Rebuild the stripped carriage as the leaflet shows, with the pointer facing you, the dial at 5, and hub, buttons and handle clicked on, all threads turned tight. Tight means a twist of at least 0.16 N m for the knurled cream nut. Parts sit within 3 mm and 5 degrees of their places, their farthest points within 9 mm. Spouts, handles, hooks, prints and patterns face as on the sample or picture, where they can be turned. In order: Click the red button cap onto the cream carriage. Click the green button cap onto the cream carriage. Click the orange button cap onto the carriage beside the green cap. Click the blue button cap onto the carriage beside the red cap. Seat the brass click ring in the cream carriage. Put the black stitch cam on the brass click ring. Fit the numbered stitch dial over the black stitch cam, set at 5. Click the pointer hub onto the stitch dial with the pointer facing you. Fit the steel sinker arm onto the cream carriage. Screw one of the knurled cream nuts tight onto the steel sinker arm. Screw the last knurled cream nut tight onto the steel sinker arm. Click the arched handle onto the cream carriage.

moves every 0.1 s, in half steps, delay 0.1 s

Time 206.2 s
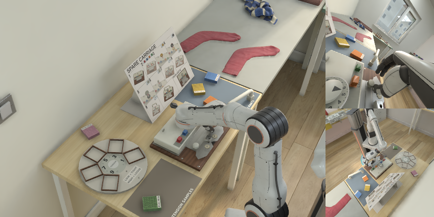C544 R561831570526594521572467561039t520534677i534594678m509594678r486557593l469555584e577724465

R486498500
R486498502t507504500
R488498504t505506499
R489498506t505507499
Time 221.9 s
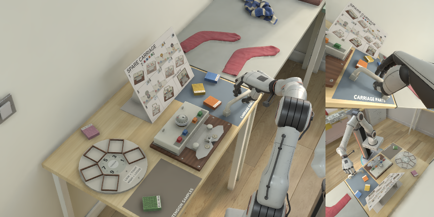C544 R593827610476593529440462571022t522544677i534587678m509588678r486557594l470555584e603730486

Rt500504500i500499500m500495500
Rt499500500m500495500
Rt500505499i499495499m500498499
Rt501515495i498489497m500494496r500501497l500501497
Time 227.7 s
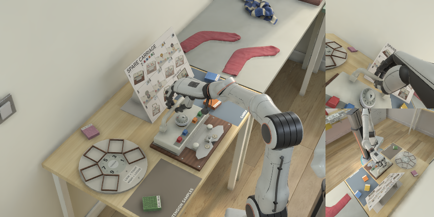C544 R515813576470593519422464552012t521548676i534582678m509582677r486560580l469559572e587722461

R500508500
R500506498
hold
hold
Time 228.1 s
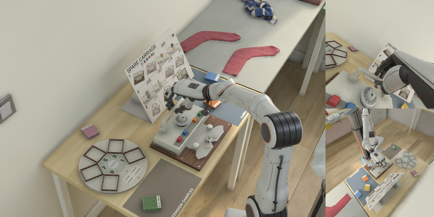C544 R515814576469593520422464551012t521549676i534582678m509582677r486560580l469559572e587722461

R500508500
R500512500
R500516500
R500522500
R500524498500500498500
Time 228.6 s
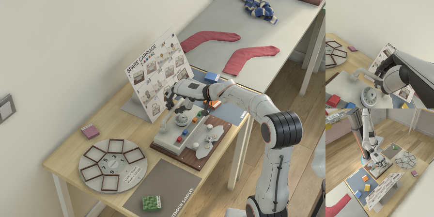C544 R515814576469593520423463551012t521549676i534582678m509583677r486560580l469559572e587722461

R500526498
hold
R498524500
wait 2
R498512500
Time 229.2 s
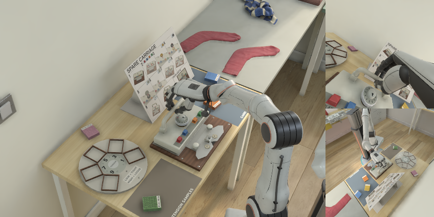C544 R515814576469593520423463551012t521549676i534582678m509583677r486560580l469559572e587722461

R498504500t502520493i498488496m499490496r500501500
R500500498t501507498i499496499m500497499
R500498498t500499500i500501500m500501500r500499500
Rt500499500i500501500m500501500r500499500
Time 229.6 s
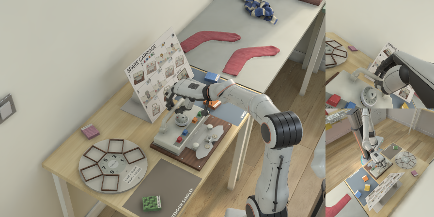C544 R515814576470593520422464551014t521548676i534583679m509584678r486560580l469559572e587722461

Rt500499500i500502500m500502500
Rt500499500i500502500m500502500
Rt500495500i500507500m500506500r500500502l500499502
Rt501492500i500508500m500506500r500497504l500499504
Rt501494500m500505500r500498508l500498504
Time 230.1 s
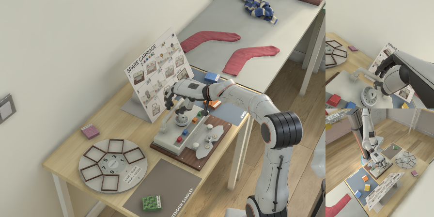C544 R515814576470593520422464552026t521542676i534590678m509590678r486559582l469558574e587722461

Rt500498500l501498508
Ri500500499r500500504l501498506
Rr500500503l500501504
R502496498r500500503l500500503
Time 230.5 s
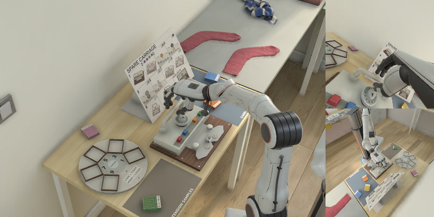C544 R515814576470593520422464552031t521540676i534592678m509592678r486557589l469556582e587722461

R502482498r500500503
R502466498r500500503l501499501
R512452496500500498500r499500503l501499501
R527448492
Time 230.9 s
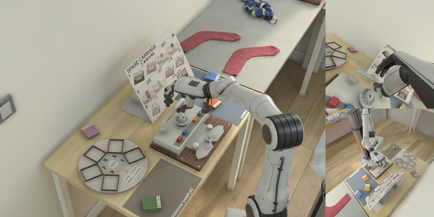C544 R515809576470593520422464552031t521540676i534592678m509592678r486557592l469556584e587722459

R550456485r500500501
R570472482498500498500
R570486482
R557492486
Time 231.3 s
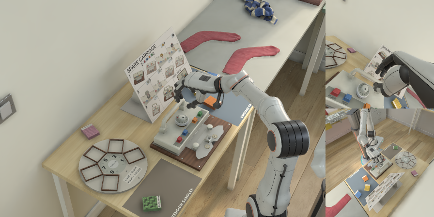C544 R529801573471594519422465552031t521540676i534592678m509592678r486557594l470555585e590721450

R541496490
R527498492
R515500494
hold
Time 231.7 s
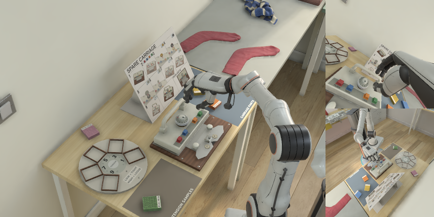C544 R536800571471594519422465552031t521540676i534592678m509592678r486557594l470555585e590721447

hold
hold
hold
hold
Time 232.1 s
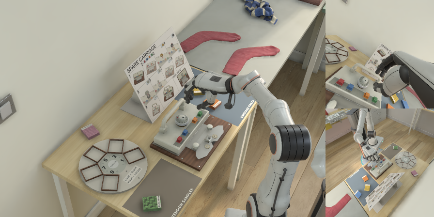C544 R536800571471594519422466552031t521540676i534592678m509592678r486557594l470555585e590721448

hold
hold
hold
hold
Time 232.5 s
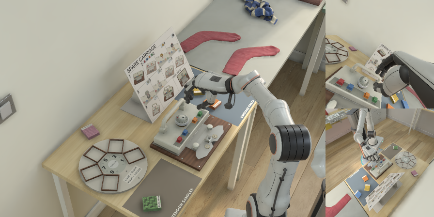C544 R536800571471594519422466552031t521540676i534592678m509592678r486557594l470555585e590721448

hold
hold
hold
hold
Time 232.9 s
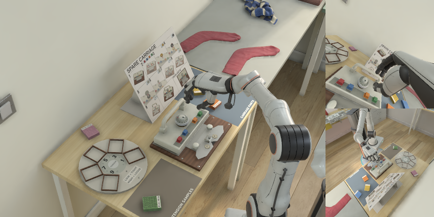C544 R536800571471594519422466552031t521540676i534592678m509592678r486557594l470555585e590721448

done
